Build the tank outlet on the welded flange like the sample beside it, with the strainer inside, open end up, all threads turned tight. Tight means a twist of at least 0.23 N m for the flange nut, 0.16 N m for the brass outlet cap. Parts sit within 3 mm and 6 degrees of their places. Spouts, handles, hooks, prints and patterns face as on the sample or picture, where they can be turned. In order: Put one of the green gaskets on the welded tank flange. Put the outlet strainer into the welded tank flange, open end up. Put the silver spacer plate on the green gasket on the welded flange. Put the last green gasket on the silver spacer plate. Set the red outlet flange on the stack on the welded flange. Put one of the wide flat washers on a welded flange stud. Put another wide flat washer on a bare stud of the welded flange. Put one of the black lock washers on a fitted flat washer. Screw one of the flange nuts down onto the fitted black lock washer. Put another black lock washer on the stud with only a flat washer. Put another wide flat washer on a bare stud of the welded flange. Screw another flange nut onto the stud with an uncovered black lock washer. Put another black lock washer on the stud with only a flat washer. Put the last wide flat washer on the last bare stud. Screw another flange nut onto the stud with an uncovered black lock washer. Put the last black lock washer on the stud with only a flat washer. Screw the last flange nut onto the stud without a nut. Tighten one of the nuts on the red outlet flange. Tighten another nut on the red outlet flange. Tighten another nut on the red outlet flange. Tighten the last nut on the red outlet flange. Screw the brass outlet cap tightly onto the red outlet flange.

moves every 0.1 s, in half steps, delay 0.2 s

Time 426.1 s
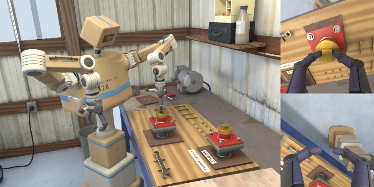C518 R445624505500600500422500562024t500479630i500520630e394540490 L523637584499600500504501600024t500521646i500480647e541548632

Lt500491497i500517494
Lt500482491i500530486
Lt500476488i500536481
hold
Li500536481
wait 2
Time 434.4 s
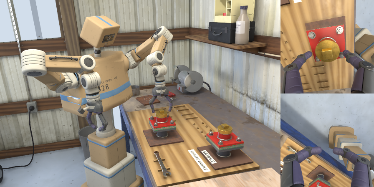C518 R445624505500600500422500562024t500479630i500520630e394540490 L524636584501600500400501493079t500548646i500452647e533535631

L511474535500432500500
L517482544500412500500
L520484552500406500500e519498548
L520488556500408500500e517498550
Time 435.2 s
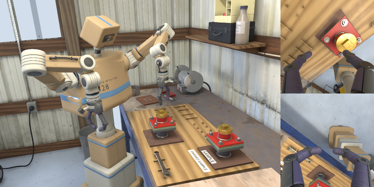C518 R445624505500600500422500562024t500479630i500520630e394540489 L531628603500600500464500407080t500548646i500452647e539533652

L519490558502408500500
L518488556500408500500e502504556
L518488554500412500500e500504557
L515490550500420500500e499506549
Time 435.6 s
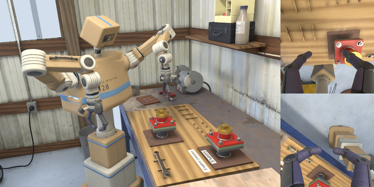C518 R445624505500600501422500562024t500479630i500520630e394540489 L535626615500600500532500405080t500548646i500452647e541535665

L512492541502436500500
L510492529502452500500
L507494519500468500500
L502496512500482500500
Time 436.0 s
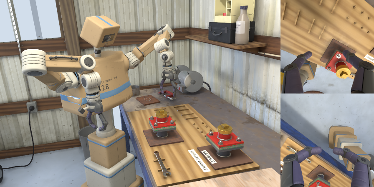C518 R445624505500600500422500562024t500479630i500520630e395540490 L538625623500600500573500432080t500548646i500452647e541536675

hold
hold
hold
L498498500
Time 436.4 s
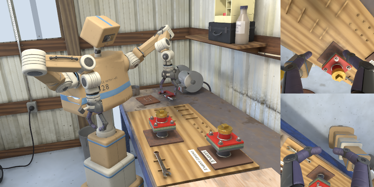C518 R445624505500600500422500562024t500479630i500520630e395540490 L539624625500600500578500438080t500548646i500452647e541537676

hold
hold
hold
hold
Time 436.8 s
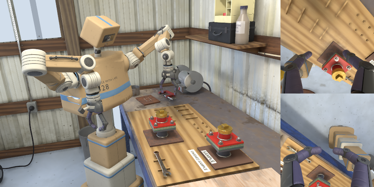C518 R445624505500600500422500562024t500479630i500520630e395540490 L539625625500600500578500438080t500548646i500452647e541537676

hold
hold
hold
hold
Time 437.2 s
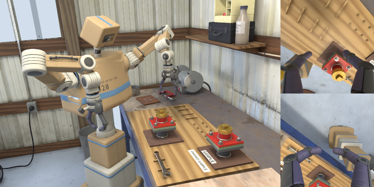C518 R445624505500600500422500562024t500479630i500520630e395540490 L539625624500600500578500438080t500548646i500452647e541537676

done
